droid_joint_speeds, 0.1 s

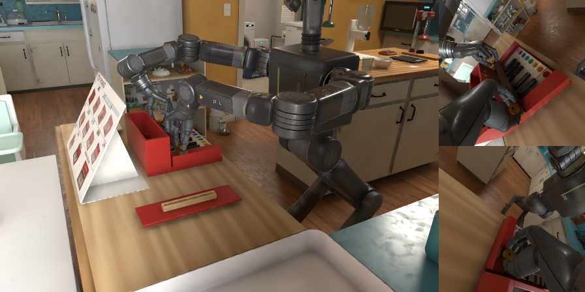R joints 105 39 -106 70 127 -105 -142, 483 -260 955, 11 12 -99, -98 17 -9, 23, tips 15 28 124, 24 65 125, 6 66 125, -10 40 66, -21 39 60. L joints 95 24 -88 91 100 -60 -32, 483 -24 954, 15 7 -99, 6 99 8, 23, tips 16 -27 124, 23 -65 126, 6 -66 126, -10 -40 66, -22 -39 60. Torso joints 262. Base. Camera 835 928 1416, -41 -81 -42, -89 45 1

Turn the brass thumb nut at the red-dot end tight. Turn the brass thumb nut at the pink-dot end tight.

[0.13, 0.37, -0.17, 0.32, 0.37, 0.82, 1.33, 0.94, 0.008, 0.051, -0.008, 0.000, 0.000, 0.000, 0.000, -0.002, -0.010, 0.000, 0.000, 0.000, 0.000, 0.000, 0.000, -0.19, -0.31, 0.28, -0.73, 0.71, -0.86, -2.03, 0.80, -0.009, 0.038, 0.000, 0.001, -0.023, 0.001, 0.000, -0.021, -0.008, 0.000, 0.000, 0.000, 0.000, 0.000, 0.000, 0.004, 0.000, 0.000, 0.00]
